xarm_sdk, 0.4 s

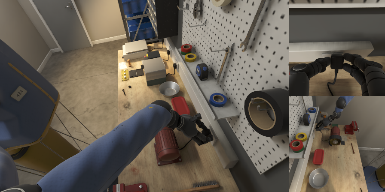R 988 -265 186, 72 -3 -70, -8 -100 -4, 30, tips 0 -26 176, 15 26 178, -15 26 178. Camera 736 -604 885, -2 69 -72, 98 -13 -15
arm.set_servo_cartesian([987.5, -264.6, 186.3, -176.7, -45.6, -6.8])
arm.set_gripper_position(167)
arm.move_thumb(0.0, -26.1, 175.5)
arm.move_index(15.2, 26.2, 177.5)
arm.move_middle(-15.2, 26.4, 177.6)

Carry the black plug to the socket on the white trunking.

arm.set_servo_cartesian([1026.0, -247.1, 185.7, -181.4, -51.5, 0.1])
arm.set_gripper_position(82)
arm.move_thumb(0.0, -4.0, 167.2)
arm.move_index(15.2, 8.2, 171.5)
arm.move_middle(-15.2, 8.3, 171.6)
